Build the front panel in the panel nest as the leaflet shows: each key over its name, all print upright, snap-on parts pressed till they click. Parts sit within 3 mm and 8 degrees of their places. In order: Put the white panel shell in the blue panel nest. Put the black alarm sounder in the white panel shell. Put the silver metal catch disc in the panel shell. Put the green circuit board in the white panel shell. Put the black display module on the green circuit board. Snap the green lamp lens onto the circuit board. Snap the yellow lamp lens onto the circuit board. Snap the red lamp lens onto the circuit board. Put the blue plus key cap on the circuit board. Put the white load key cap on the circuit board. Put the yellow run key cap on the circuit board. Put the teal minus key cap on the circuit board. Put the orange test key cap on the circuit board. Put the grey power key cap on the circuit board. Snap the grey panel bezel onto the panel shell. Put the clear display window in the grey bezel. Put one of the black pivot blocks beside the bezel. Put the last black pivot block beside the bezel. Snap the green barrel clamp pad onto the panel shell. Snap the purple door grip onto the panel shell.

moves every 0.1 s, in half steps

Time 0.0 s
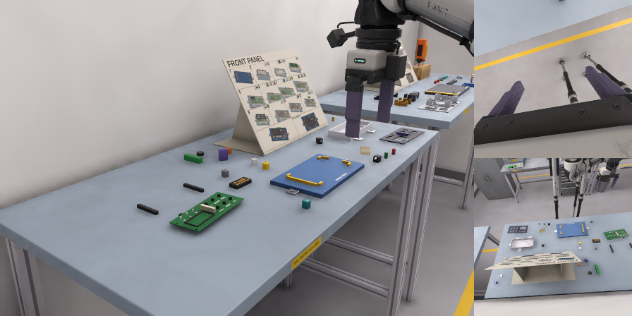C520 R555549424500600500564500577110e596522349

R500500500500500500492
R503500508500496500500e506484501
R509500521500492500500e505468507
R522500547500482500500e494454517
R535500575500472500500e478444531
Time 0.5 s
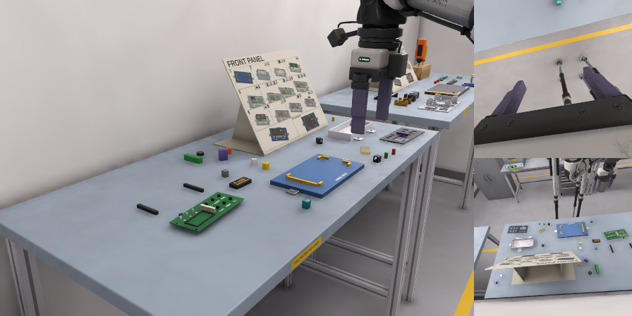C520 R558549431500600500557500582102e596516351

R544500598500464500500e464432548
R548500611500458500500e434452560
R549500617502456500500e410472573
R551500620502454500500e390492589
R551500620502454498500e384502604
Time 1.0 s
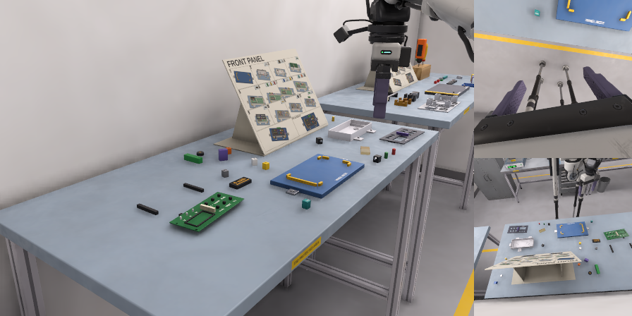C520 R570549459499600499523501597102e578505367

R553500620502454498500e394498619
R551500620500456498500e411488628
R551500620500456500500e419496641
R551502620502454500500e428504648
R551508620502454500500e435520655
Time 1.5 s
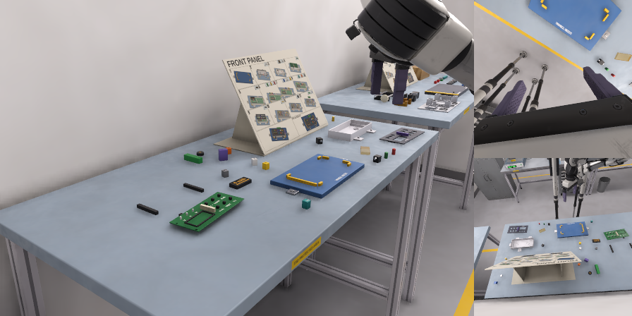C520 R582549487500600499487501599102e556504401

R553526620502454500500e454518655
R553552622500456500500e466528655
R553576622500456500500e476540652
R553590622502456498500e489552650
R553598620502454500500e506540642
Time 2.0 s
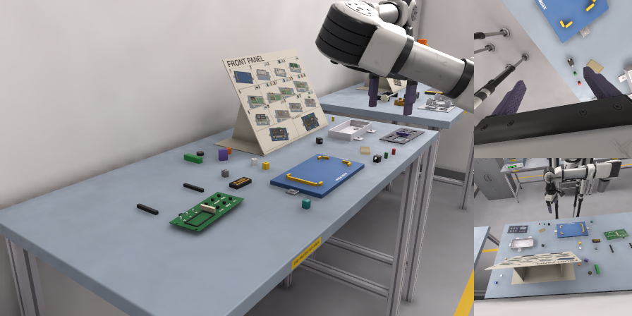C520 R597566520500600499446501584102e548512440

R553600620502454500500e521532636
R549598607502460500500
R539596588502468500500
R525578558502478500500
R514556532502488500500
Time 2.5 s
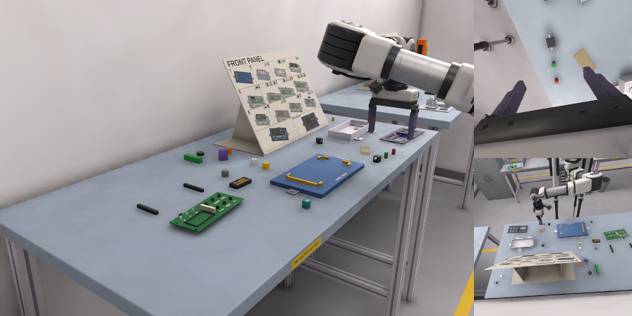C520 R607588541500600499425500566102e554520468

R504530513
R501514504
R500504500
hold
hold
B501498500
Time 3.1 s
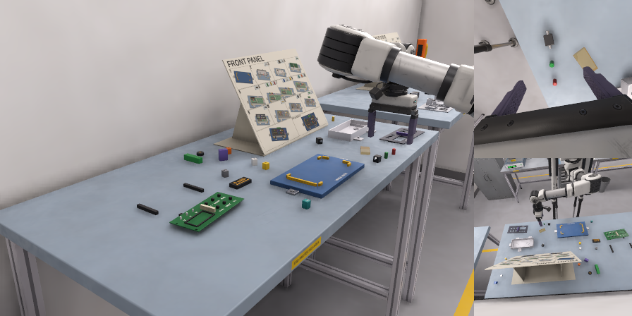C520 R607591542500600500424500565102e554522469

B505494501
B511487502
B517480504
B522473505
B526468505
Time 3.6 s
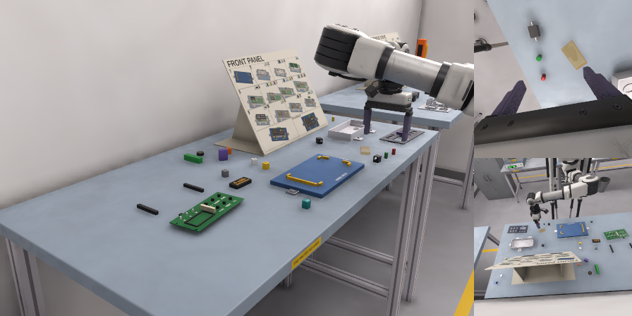C520 R606591551500600500423500564102e553522478

B529463506
B532460507
B534458507
B536457507
B535457507
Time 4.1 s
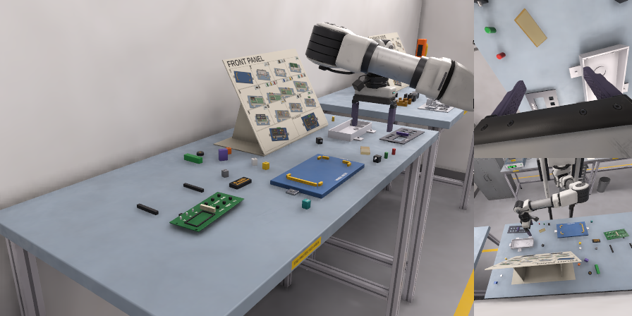C520 R603591575500600500422500563102e552522501

B534458507
B532460507
B530463506
B527468506
B522473504
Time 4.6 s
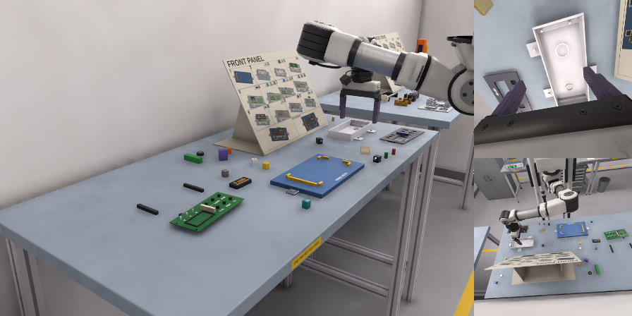C520 R599591599500600500421500561102e550522523

B517479504
B512485502
B506492501
hold
hold
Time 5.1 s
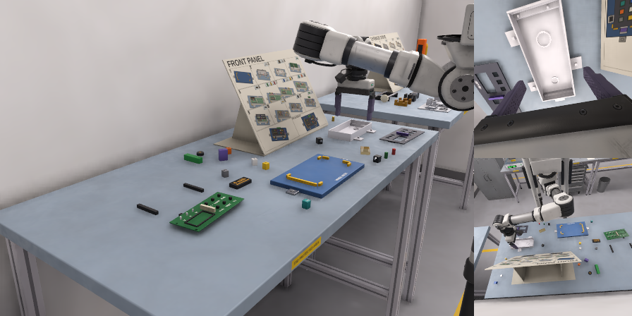C520 R598591607500600500420500560102e549522531

hold
hold
hold
hold
R505514505
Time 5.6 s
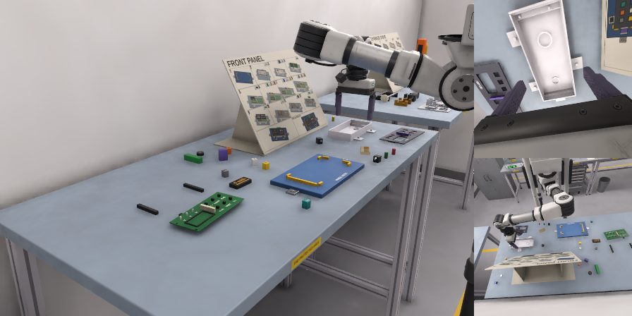C520 R598591607500600500420500560102e549522531

R511528509502498502500
R511540509
R506540503
R500530500
R500518500
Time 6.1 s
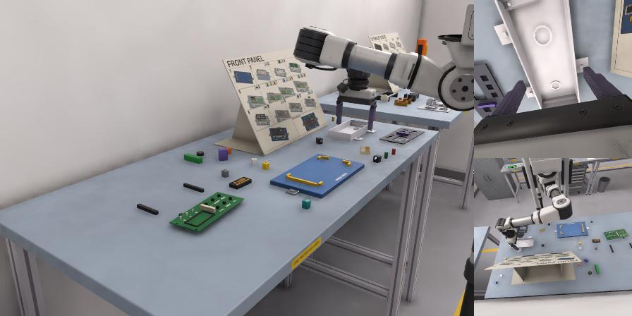C520 R599599608499600501420498560102e549525534

R500508500
hold
R500500500
R500500500500500500460
R500500500500500500460
R500500500500500500460
hold
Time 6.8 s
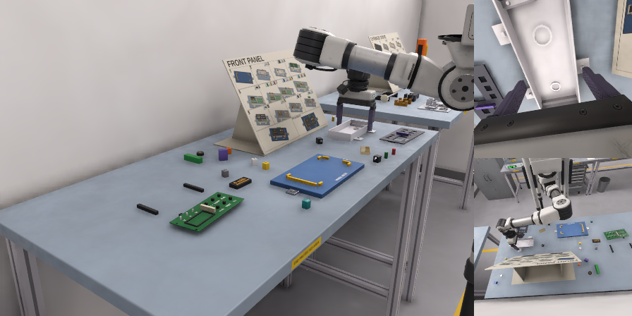C520 R599600608499600501420498560092e549526534

R500500500500500500460
R500500500500500500460
R500500500500500500490
R500500500500500500490
R500500500500500500490
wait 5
R500478500
R498458498
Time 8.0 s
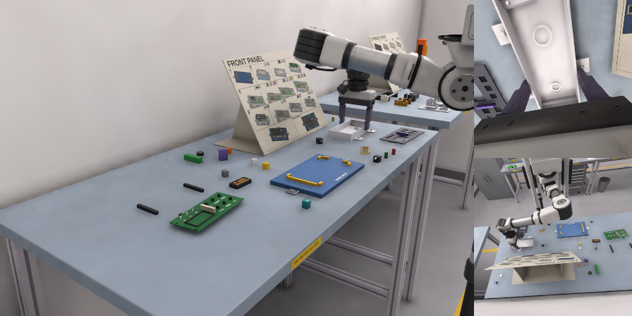C520 R599599608499600501420498559079e549525534

R494446487
R486452468
R470464440
R459476412
R450488391
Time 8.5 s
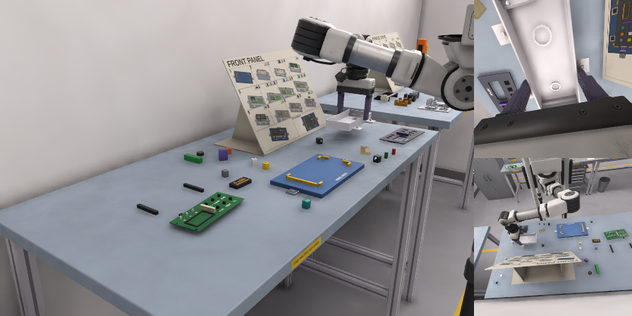C520 R595589600499600501420498559079e546519520

R447496380
R445500378
R445500378
R445500378
R446500376
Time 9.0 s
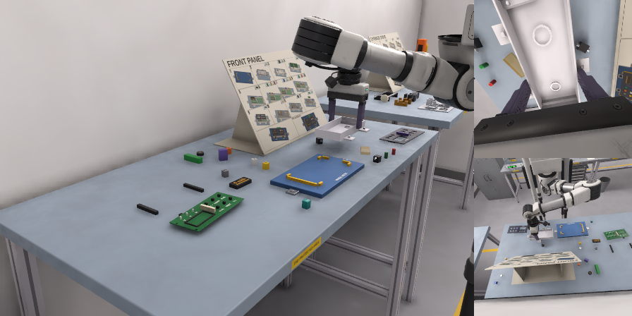C520 R580588566499600501420498560079e543519484

R446500376500502498500
R443500378
R443500378
R443500378
R445500378
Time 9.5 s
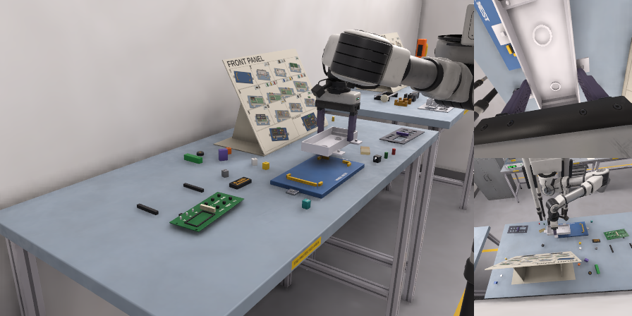C520 R566588535500600501420499560079e558523444

R447500382
R455506399
R464512423
R478516453
R489516478
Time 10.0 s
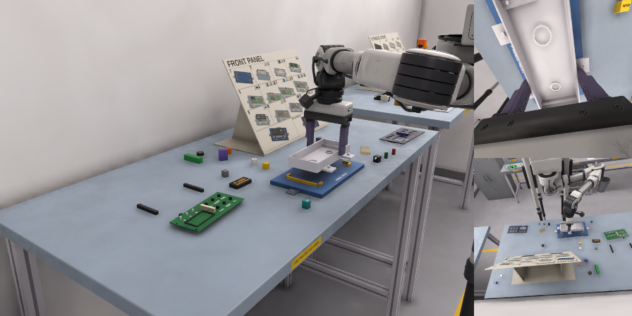C520 R556590512500600501420500560079e577529423

R495512495
hold
R500500500
hold
hold
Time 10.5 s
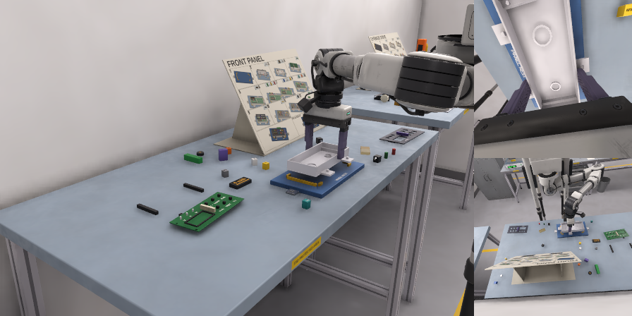C520 R555592511500600501420500560079e578530423

hold
R502510498498498502500
R504518499
R504518499
R502512500
R502508500
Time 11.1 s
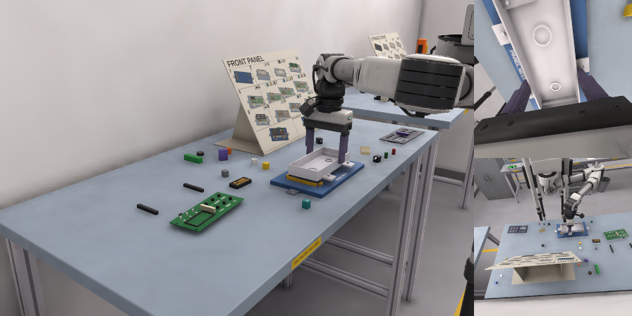C520 R556595511499600500420500560079e577530423

R500508500
R500508500
R500508500
R500510500
R500508500
